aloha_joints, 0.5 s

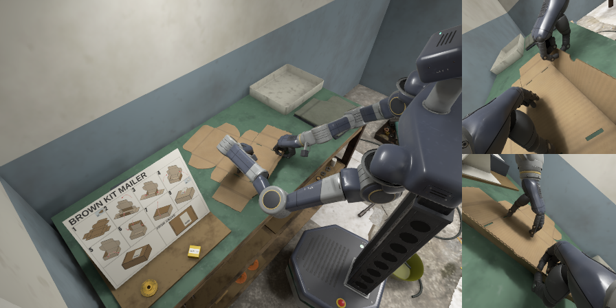R joints 33 40 -93 109 0 -82 64, 453 -22 874, 15 2 -99, 98 11 15, 0, tips 18 37 106, 19 52 107, 7 44 66, -10 40 59, -21 39 53. L joints 24 63 -69 50 91 -74 -73, 576 94 859, 0 -1 -100, -2 100 -1, 87, tips 14 6 124, 21 -103 125, 5 -91 127, -12 -103 122, -28 -102 103. Torso joints 593. Base. Camera 159 822 1840, 38 -56 -74, -83 -55 -1
[0.417, 1.094, -1.196, 0.873, 1.595, -1.297, -1.276, 0.91, 0.014, 0.006, 0.124, 0.021, -0.103, 0.125, 0.005, -0.091, 0.127, -0.012, -0.103, 0.122, -0.028, -0.102, 0.103, 0.581, 0.700, -1.631, 1.901, 0.001, -1.428, 1.118, 0.00, 0.018, 0.037, 0.106, 0.019, 0.052, 0.107, 0.007, 0.044, 0.066, -0.010, 0.040, 0.059, -0.021, 0.039, 0.053, 0.593, 0.000, 0.000, 0.000]

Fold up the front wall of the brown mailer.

[0.314, 1.091, -1.173, 0.761, 1.589, -1.257, -1.306, 1.00, 0.015, 0.009, 0.124, 0.021, -0.103, 0.125, 0.004, -0.102, 0.126, -0.013, -0.103, 0.122, -0.028, -0.102, 0.103, 0.700, 0.711, -1.662, 1.914, 0.042, -1.373, 1.060, 0.00, 0.018, 0.035, 0.106, 0.019, 0.054, 0.107, 0.006, 0.044, 0.065, -0.010, 0.040, 0.058, -0.021, 0.040, 0.053, 0.593, 0.000, 0.000, 0.000]
